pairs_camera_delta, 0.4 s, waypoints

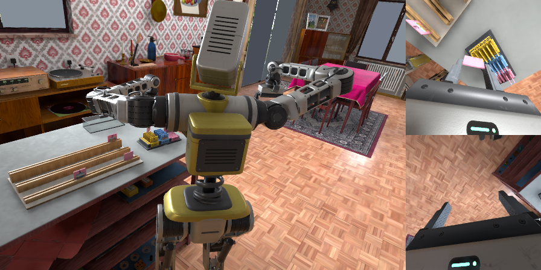R 307 -119 1242, -10 89 44, -98 -1 -21, 110. L -268 -63 1289, -12 93 36, 14 -34 93, 47. Base. Camera 684, 10 -89 -44

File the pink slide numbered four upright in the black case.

R: position x=+0 y=+0 z=+0 | L: position x=+35 y=-16 z=+40 rotation rx=-2.6 ry=+15.7 rz=+7.9 grip=-5 | base forward=+0 left=+0 turn_left=+0.0
